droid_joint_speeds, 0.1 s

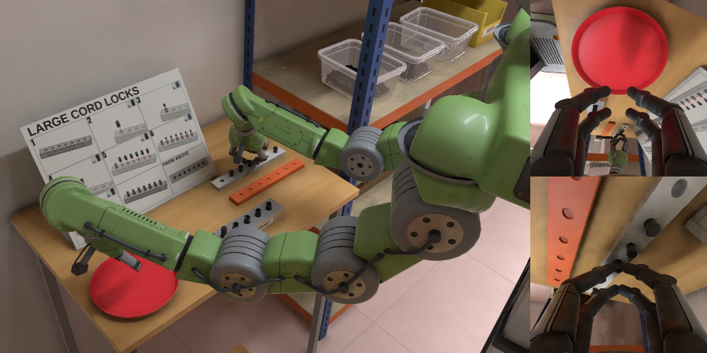R joints -12 37 7 60 112 122 124, 659 -184 40, 16 -41 -90, 93 36 0, 8, tips 18 -12 146, 18 12 146, -18 5 146, -18 -6 145. L joints 23 35 23 51 143 154 -74, 607 303 104, 3 -45 -89, 100 7 0, 21, tips 18 19 146, 18 -19 146, -18 -18 146, -18 19 147. Torso joints 675. Base. Camera -24 780 943, 42 -64 -64, -81 -58 4

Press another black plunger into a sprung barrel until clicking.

[0.01, 0.00, 0.06, 0.02, -0.06, 0.10, -0.10, 1.00, 0.000, 0.000, 0.000, 0.000, 0.000, 0.000, 0.000, 0.000, 0.000, 0.000, 0.000, 0.000, 0.00, 0.00, 0.00, 0.00, 0.00, 0.00, 0.00, 0.83, 0.000, 0.000, 0.000, 0.000, 0.000, 0.000, 0.000, 0.000, 0.000, 0.000, 0.000, 0.000, 0.000, 0.000, 0.000, 0.00]
